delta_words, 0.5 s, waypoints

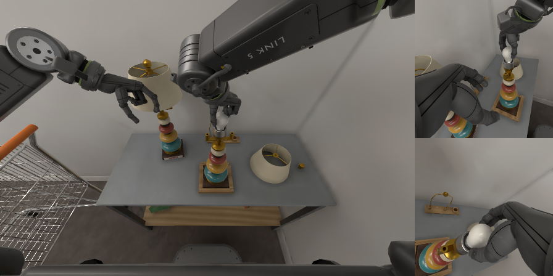R 41 269 321, 0 100 -1, 66 0 75, 41, tips 13 11 104, 20 64 106, 6 66 106, -8 33 52, -18 33 48. L -164 232 297, 36 88 -32, -67 1 -75, 47, tips 12 -9 105, 20 -69 105, 5 -69 105, -8 -34 55, -18 -32 50. Base. Head 0 48. Camera 657, 0 74 67, 100 0 0

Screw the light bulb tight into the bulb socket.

R near 1 ccw 73 tipleft 1 open 4t500500500i500504500m500502500r500500502l501500500 L away 1 tipaway 0 open 1t500500500i500501500m500500500r500500500l501500500 B500499500
